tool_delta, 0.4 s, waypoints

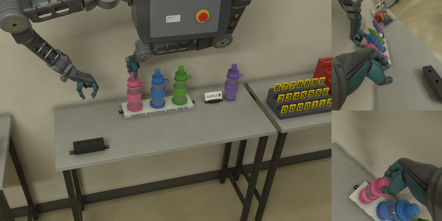R -148 982 1541, 0 100 2, -45 -2 89, 22, tips 15 27 124, 24 64 126, 7 64 125, -10 41 63. L -347 995 1370, 0 100 0, -91 0 -41, 28, tips 15 -25 125, 24 -68 126, 6 -68 126, -10 -41 66. Base. Camera 1213, 1 62 79, 100 -1 0

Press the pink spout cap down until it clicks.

R500500496500500500485t501516496i498490497m499492497r500500495 L500500500500500500501t501500500i500500500m500500500r500500499 B500500499
